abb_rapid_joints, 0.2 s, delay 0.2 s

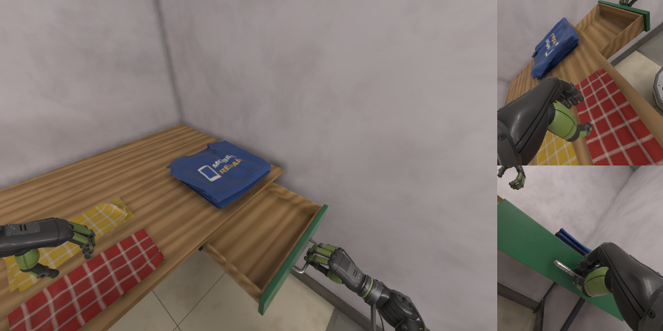R joints -13 30 -2 95 -44 49 70, 411 -190 713, 55 65 -53, 33 41 85, 3, tips 15 39 124, 21 57 126, 4 58 125, -13 58 122, -28 52 109. L joints 82 108 -81 124 110 -56 -31, 319 389 882, 0 1 -100, -75 67 1, 44, tips 15 -18 124, 21 -76 125, 4 -77 125, -12 -77 121, -28 -79 109. Torso joints 311. Base. Head 0 36. Camera 109 2 1295, 81 0 -59, 0 -100 0
T_ROB_R: MoveAbsJ [-13.5,30.3,-1.7,94.5,-43.9,48.8,70.1], vmax, fine, tool0;
T_ROB_R: g_MoveTo 3.0;
T_ROB_R: Set_thumb [14.6,39.4,123.8];
T_ROB_R: Set_index [20.7,56.9,126.1];
T_ROB_R: Set_middle [4.1,57.9,125.2];
T_ROB_R: Set_ring [-13.4,58.0,122.2];
T_ROB_R: Set_little [-27.8,52.2,109.0];
T_ROB_L: MoveAbsJ [81.7,107.8,-81.5,123.7,110.0,-56.4,-31.4], vmax, fine, tool0;
T_ROB_L: g_MoveTo 43.8;
T_ROB_L: Set_thumb [14.8,-17.6,124.1];
T_ROB_L: Set_index [21.1,-76.2,125.3];
T_ROB_L: Set_middle [3.7,-76.6,125.1];
T_ROB_L: Set_ring [-12.3,-76.6,121.3];
T_ROB_L: Set_little [-27.8,-78.6,109.0];
Set_torso [310.6];
Set_base [0.0,0.0,0.0];
Set_head [0.0,36.0];

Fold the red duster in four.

T_ROB_R: MoveAbsJ [-15.7,31.2,0.1,95.2,-42.6,50.1,69.9], vmax, fine, tool0;
T_ROB_R: g_MoveTo 0.0;
T_ROB_R: Set_thumb [20.4,76.8,102.0];
T_ROB_R: Set_index [18.7,31.2,113.8];
T_ROB_R: Set_middle [4.7,46.5,119.6];
T_ROB_R: Set_ring [-12.3,50.5,119.2];
T_ROB_R: Set_little [-27.7,52.2,109.0];
T_ROB_L: MoveAbsJ [81.7,107.9,-81.4,123.8,110.0,-56.4,-31.4], vmax, fine, tool0;
T_ROB_L: g_MoveTo 44.0;
T_ROB_L: Set_thumb [14.9,-17.4,124.1];
T_ROB_L: Set_index [21.1,-76.6,125.3];
T_ROB_L: Set_middle [3.7,-76.7,125.1];
T_ROB_L: Set_ring [-12.3,-76.6,121.2];
T_ROB_L: Set_little [-27.8,-78.7,109.0];
Set_head [0.0,36.1];
